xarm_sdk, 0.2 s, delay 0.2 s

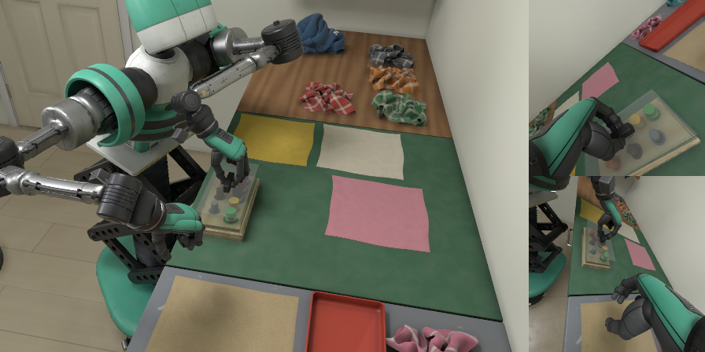R 446 -398 977, 0 1 -100, 24 97 1, 33, tips 15 23 125, 23 71 126, 6 71 125, -10 40 66, -21 39 59. L 378 -118 931, 2 0 -100, -94 -34 -2, 10, tips 14 -32 124, 22 -57 125, 5 -57 125, -10 -43 56, -22 -42 51. Base. Camera 889 -875 1643, -38 70 -60, 86 51 5
right.set_servo_cartesian([446.4, -397.7, 977.2, 179.6, -0.2, 166.2])
right.set_gripper_position(295)
right.move_thumb(14.8, 22.6, 124.7)
right.move_index(23.3, 71.1, 125.5)
right.move_middle(6.0, 70.7, 125.5)
right.move_ring(-9.8, 40.3, 66.1)
right.move_little(-21.1, 38.9, 59.4)
left.set_servo_cartesian([378.4, -117.8, 931.2, -179.1, -0.5, -70.3])
left.set_gripper_position(88)
left.move_thumb(13.8, -32.0, 123.7)
left.move_index(22.0, -56.9, 125.0)
left.move_middle(5.3, -57.0, 124.7)
left.move_ring(-10.2, -42.9, 56.0)
left.move_little(-22.1, -42.0, 50.9)
base.move(0.0, 0.0, 0.0)

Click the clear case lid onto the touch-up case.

right.set_servo_cartesian([446.5, -397.9, 977.4, 179.6, -0.2, 166.2])
right.set_gripper_position(296)
right.move_thumb(14.7, 22.7, 124.7)
right.move_index(23.3, 71.0, 125.5)
right.move_middle(6.0, 70.6, 125.5)
right.move_ring(-9.9, 40.6, 65.7)
right.move_little(-21.0, 39.6, 58.6)
left.set_servo_cartesian([378.7, -117.6, 926.6, -179.1, -0.4, -70.3])
left.set_gripper_position(0)
left.move_thumb(15.6, -60.0, 111.8)
left.move_index(20.6, -41.7, 118.6)
left.move_middle(5.4, -44.1, 117.8)
left.move_ring(-10.6, -42.4, 55.8)
left.move_little(-21.6, -41.6, 51.2)
